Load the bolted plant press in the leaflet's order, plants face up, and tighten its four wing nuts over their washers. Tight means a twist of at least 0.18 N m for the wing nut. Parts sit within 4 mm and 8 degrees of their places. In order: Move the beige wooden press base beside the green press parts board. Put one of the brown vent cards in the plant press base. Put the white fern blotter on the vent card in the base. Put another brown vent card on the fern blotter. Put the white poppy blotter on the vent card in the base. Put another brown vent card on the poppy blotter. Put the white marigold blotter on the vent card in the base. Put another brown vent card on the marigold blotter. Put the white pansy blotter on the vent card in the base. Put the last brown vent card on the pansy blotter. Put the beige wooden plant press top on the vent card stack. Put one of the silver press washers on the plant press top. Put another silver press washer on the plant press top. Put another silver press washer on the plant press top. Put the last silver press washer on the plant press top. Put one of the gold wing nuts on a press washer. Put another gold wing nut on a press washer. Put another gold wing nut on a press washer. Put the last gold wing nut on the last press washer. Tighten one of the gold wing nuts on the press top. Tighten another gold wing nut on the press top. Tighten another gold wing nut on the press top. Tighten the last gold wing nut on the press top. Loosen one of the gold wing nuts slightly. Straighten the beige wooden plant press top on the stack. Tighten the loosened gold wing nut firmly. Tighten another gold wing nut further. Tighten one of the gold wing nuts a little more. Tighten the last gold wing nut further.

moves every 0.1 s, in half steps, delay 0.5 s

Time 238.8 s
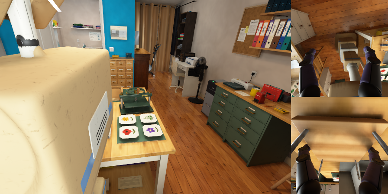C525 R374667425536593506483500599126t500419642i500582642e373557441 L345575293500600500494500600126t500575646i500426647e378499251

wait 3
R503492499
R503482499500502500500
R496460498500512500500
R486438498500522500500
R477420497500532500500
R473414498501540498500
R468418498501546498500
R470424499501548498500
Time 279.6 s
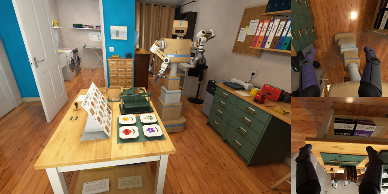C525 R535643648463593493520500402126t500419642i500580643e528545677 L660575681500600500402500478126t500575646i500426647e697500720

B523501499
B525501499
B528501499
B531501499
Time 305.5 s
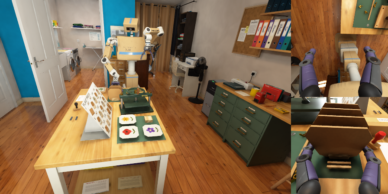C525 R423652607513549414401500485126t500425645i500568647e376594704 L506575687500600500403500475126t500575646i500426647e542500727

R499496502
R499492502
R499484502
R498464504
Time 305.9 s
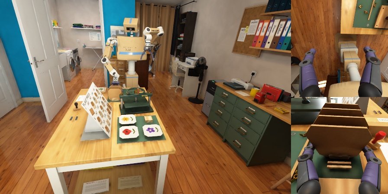C525 R423652607513549414401500485125t500426646i500568646e376594704 L506575687500600500403500475126t500575646i500426647e542500727

R495446507503498503500
R480438518513486516500
R463444528522474531500
R446454536528464542500e421448483
R438464540533458546500e440444478
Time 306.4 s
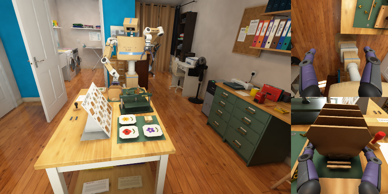C525 R423652607513549414401500485125t500426646i500568646e375594704 L506575687500600500403500475126t500575646i500426647e542500727

R435474543536456549500e464446472
R435482543538456550500e491450464
R437490543538458550500e509452458
R434494544540458551500
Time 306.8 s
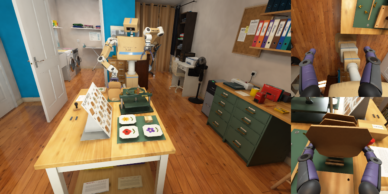C525 R419641610515557419403492476125t500426646i500568646e363589703 L506575687500600500403500475126t500575646i500426647e542500727

R436496545541456553500
R439500544540456551500
R439504544540456551500e543444453
R442508547539458553500e544428451
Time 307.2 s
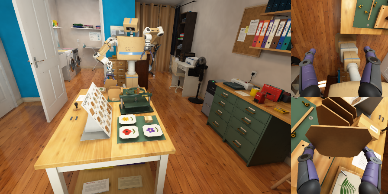C525 R404637619512580442425469442125t500426646i500568646e353577697 L506575687500600500403500475126t500575646i500426647e542500727

R439510544537458552500e548422452
R437514543537460552500e556440463
R438518540535464547500e563466472
R449520535530468543500e563488483
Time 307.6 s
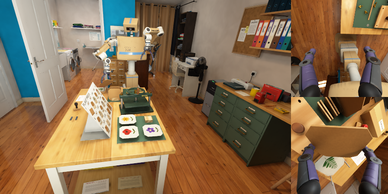C525 R391637628495594465460466415125t500426646i500568646e358568689 L506575687500600500403500475126t500575646i500426647e542499727

R460522529523472533500e557500487
R471520523518480525500e545508495
R483512515509488515500e532506496
R494506510505494509500e525502497
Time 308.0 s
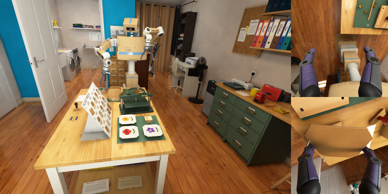C525 R380641636472594482493479402125t500426646i500568646e364557683 L506575687500600500403500475126t500575646i500426647e542500727

hold
hold
hold
hold
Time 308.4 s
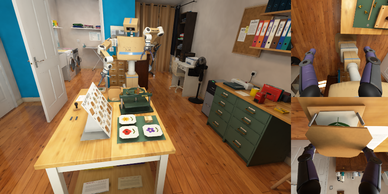C525 R370646641452587491516499401125t500426646i500568646e374556681 L506575687500600500403500475126t500575646i500426647e542500727

hold
R501502503501500498500
R500508500503500499500
R500514500503502499500
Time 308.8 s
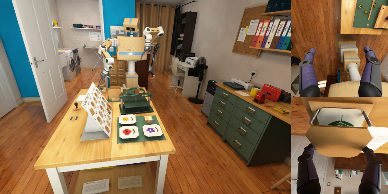C525 R369647642451586491518500402125t500426646i500568646e376556680 L506575687500600500403500475126t500575646i500426647e542500727

R500520500503502499500e530510501
R501530503
R501540503
R502548505
R501546503498498499500t500509503i500486503
R501532503t500503501i500495501
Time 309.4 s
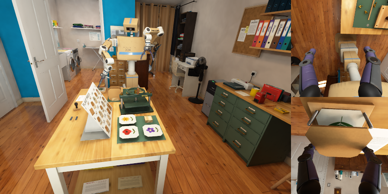C525 R369649641451587493517502401125t500426646i500568646e379558680 L506575687500600500403500475126t500575646i500426647e542500727

R500518504t500499500i500501500
Rt500497499i500503500
Rt500495498i500504501
R500492504t500489494i500513496
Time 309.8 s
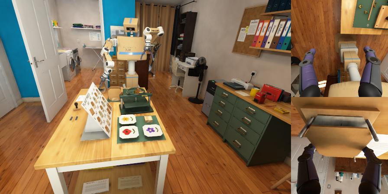C525 R369657641451587494517503401125t500426646i500568646e383563682 L506575687500600500403500475126t500575646i500426647e542499727

R500486504t500495496i500513495
R498466504t500500499i500509496
R497442503i500501499
R491412505501498498500i500498501
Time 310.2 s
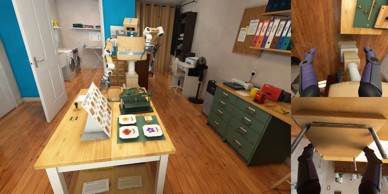C525 R369662641452587493518502402126t500423645i500571646e386567683 L506575687500600500403500475126t500575646i500426647e542499727

R485390505502494496500e438416483
R479376504502490494500e435394491
R474368505502488494500i500499500e442380498
R474368506503486493500e448380511
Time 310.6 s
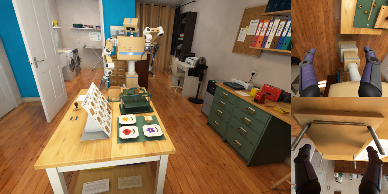C525 R369660641452587493518501402126t500417641i500583642e384565683 L506575687500600500403500475126t500575646i500426647e542500727

R472370506503486493500e450386523
R472368506504484491500e455392531
R472372504504486491500e463402537
R476388505503488493500e475420535
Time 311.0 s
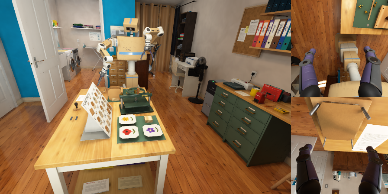C525 R367640641454588490522501403126t500419642i500581643e370548680 L506575687500600500403500475126t500575646i500426647e542500727

R481406505502490494500e483440530
R490440504e494470515
R495466502
hold
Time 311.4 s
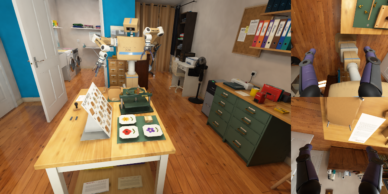C525 R361614641461591486533500406126t500419642i500580643e358524684 L506575687500600500403500475126t500575646i500426647e542500727

hold
hold
hold
B501502500
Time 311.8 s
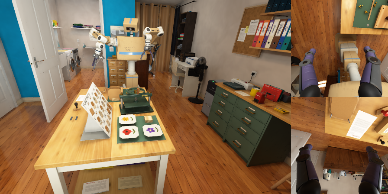C525 R357596641466593485540499408126t500419642i500580643e352511691 L506575687500600500403500475126t500575646i500426647e542500727

B503507499
B506516498
B509526497
B512534496
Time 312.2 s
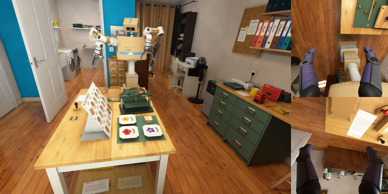C525 R357595641466593485539500408126t500419642i500580643e352511691 L506575687500600500403500475126t500575646i500426647e542500727

B515541494
B518549493
B520556493
B522561493
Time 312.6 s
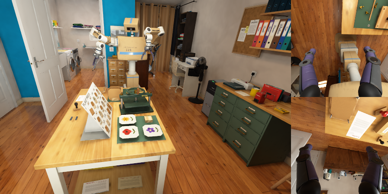C525 R360595641466593485539500408126t500419642i500580643e355511691 L510575686500600500403501476126t500575646i500426647e545500726

B524566492
B524567492
B525569491
B526570491
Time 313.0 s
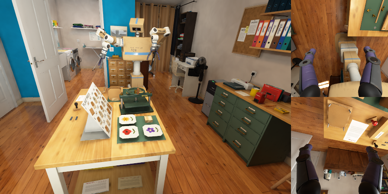C525 R378595641466593486537500407126t500419642i500580643e371510691 L528575683500600500403500478126t500575646i500426647e562500723

B526570491
B525568492
B523564492
B521558493
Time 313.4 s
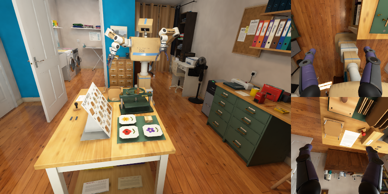C525 R406595639465593487535500406126t500419642i500580643e404511690 L558575678500600500402500480126t500575646i500426647e595500716

B520554493
B517547494
B514540495
B511531496
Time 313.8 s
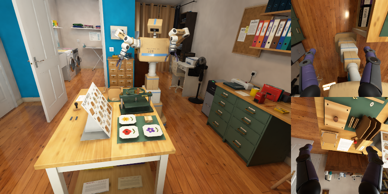C525 R432595637465593488533500406126t500419642i500580643e430511688 L585575672500600500402500482126t500575646i500426647e622499710

B508522497
B505513499
hold
B503501500
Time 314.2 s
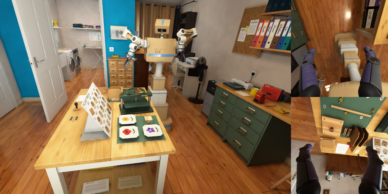C525 R451595635465593488531500405126t500419642i500580643e450511686 L604575667500600500401500484126t500575646i500426647e642499704

B506500499
B510501498
B514502498
B519503498
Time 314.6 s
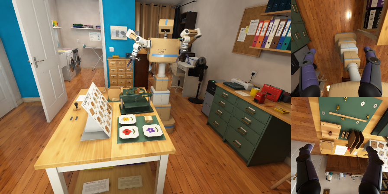C525 R457594635464593488531500405126t500419642i500580643e456511685 L610575666500600500401500484126t500575646i500426647e648499703

B523504498
B526504497
B529505497
B532506497
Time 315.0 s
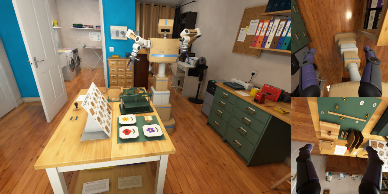C525 R456595632465593488530500405126t500419642i500580643e457511683 L610575663500600500401500485126t500575646i500426647e649500700

L503498503 B535506496
B538506496
B541507496
B542507496
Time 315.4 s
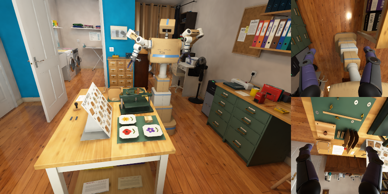C525 R459595622465593489530500404126t500419642i500580643e460511673 L613575652500600500401500486126t500575646i500426647e652500688

B544507495
B546507495
B546508495
B546508495
